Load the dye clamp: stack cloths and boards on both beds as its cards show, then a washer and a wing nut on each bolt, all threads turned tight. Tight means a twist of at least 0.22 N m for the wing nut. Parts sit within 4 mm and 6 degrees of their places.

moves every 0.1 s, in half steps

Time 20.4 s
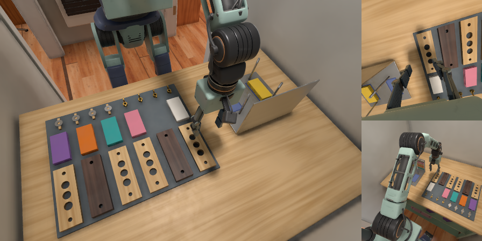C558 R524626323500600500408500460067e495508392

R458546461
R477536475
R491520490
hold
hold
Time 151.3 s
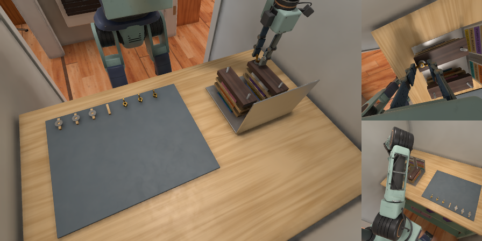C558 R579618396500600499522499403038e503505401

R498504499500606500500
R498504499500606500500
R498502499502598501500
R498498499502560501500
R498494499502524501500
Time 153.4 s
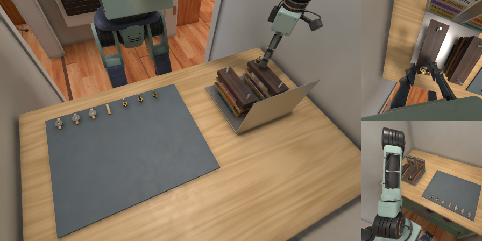C558 R584617393500600499447499415032e509505408

R500500500500500500461
hold
hold
R498500499
R484500484500496500500e486498485
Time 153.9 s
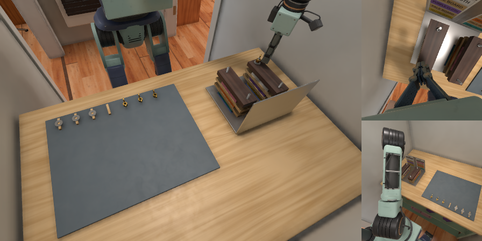C558 R584617393500600499447499415000e509505408

R469500473500494500500
R458500488500494500500
R455500514500494500500
R459500535500494500500
R470500545500492500500
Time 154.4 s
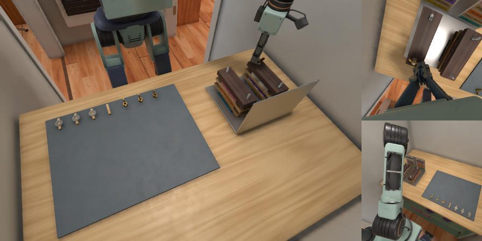C558 R573617395501600499453499412000e502499406

R496500549501492503500
R521500549501494503500
R540500532500494500500
R551500511500494500500
R553502488500494500500
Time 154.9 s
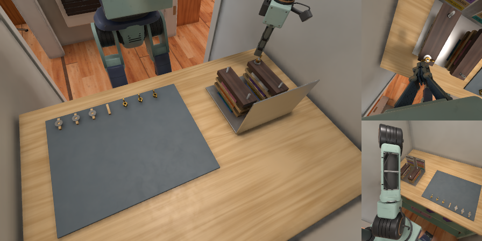C558 R580617402499600499458498409000e507500410

R551502475501492498500
R526500460501492498500
R498500449500494500500
R477500448500494500500
R464500458500494500500
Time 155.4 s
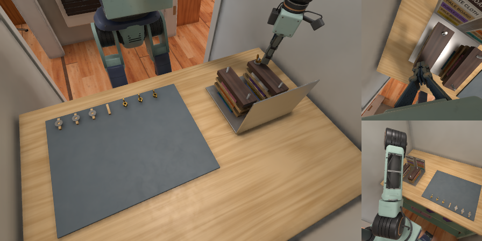C558 R583618391499600499465499406000e509506406

R453500484501494498500
R450500511498494499500e464470494
R456500530497492501500e473472504
R473500544500492500500e487476514
R495500551502494501500
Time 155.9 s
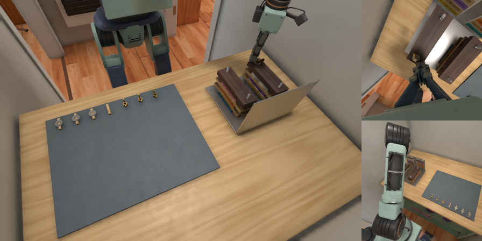C558 R573618395500600498470499405000e501499405

R514500553501494503500
R534500537501492503500
R549502512500494500500
R554502491501494498500
R551500479501492498500
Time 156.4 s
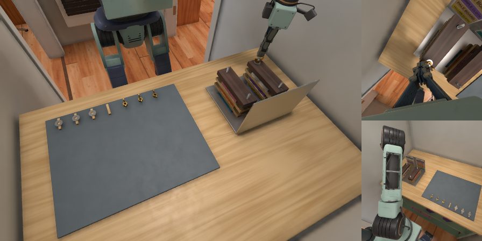C558 R583618401500600499477499403000e508503408

R530500462500492500500
R502502450500494500500
R481500449501494498500
R464500456500494500500
R452500480498494499500
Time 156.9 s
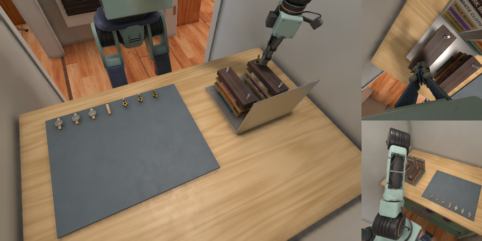C558 R581618390500600499483499401000e506506403

R449500502498494499500
R454500524500494500500
R471500541500494500500
R491500552499492502500
R509502554501492503500e511498512
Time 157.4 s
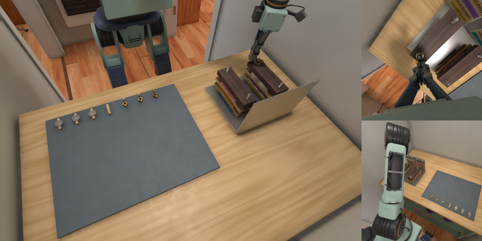C558 R573618399500600499489499401000e501499405

R531500540502494501500e521514505
R548500514500494500500
R556500496500494500500
R554500484500494500500
R531502464500492500500
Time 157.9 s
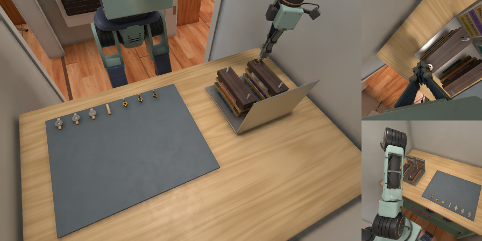C558 R585618400499600499496499400000e509506406

R507502449501492498500
R486500449499494497500
R466500457498494499500
R453500478500494500500
R447500495500494500500
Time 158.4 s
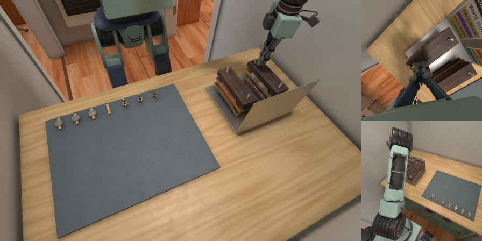C558 R578618390500600499502499400000e504506401

R456500519500494500500
R473500537500492500500
R488502530
R496500513
hold
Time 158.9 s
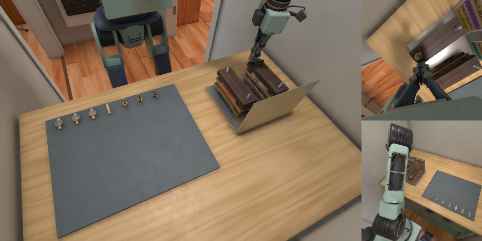C558 R572618395500600499506499400000e500500403

R501500503
hold
hold
R500500519
R501500534
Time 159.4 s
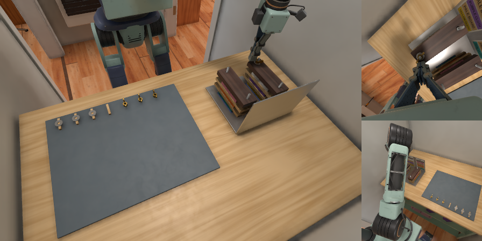C558 R573619398500600499506499400000e500500403

R513500536
R524500523e518510504
R520500511e511510498
hold
hold
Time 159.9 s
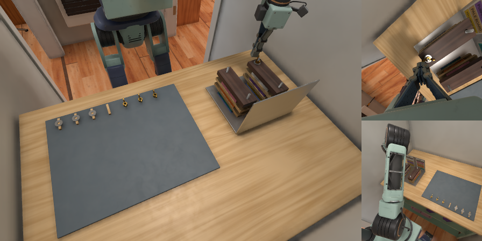C558 R576619402500600499505499400000e503501405

R498490499
R494480500
R492470497
R491464497500502500500
R483470494500504500500
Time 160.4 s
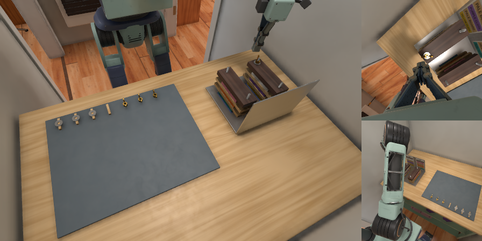C558 R574611402500600499505499400000e500497406

R468484489499508502536
R444494477499514502500
R424500470500518500500
R411502464500522500500
R403504461502524501500
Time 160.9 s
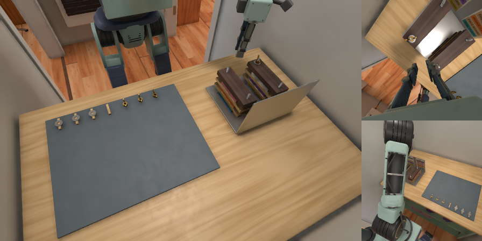C558 R555611395500600499488499401035e488489407

R403508463502524501500
R401510462499524502500e442476502
R403510463499522502500e444480502
R403512461502522501500
R402514460502524501500
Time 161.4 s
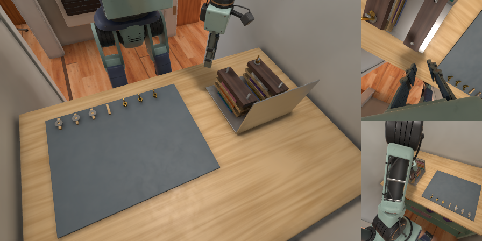C558 R528614384500600499466500406036e472482408

R403516463499524502500
R403516463499524502500
R405516464499524502500
R403516461499524502500
R401516462500524500500
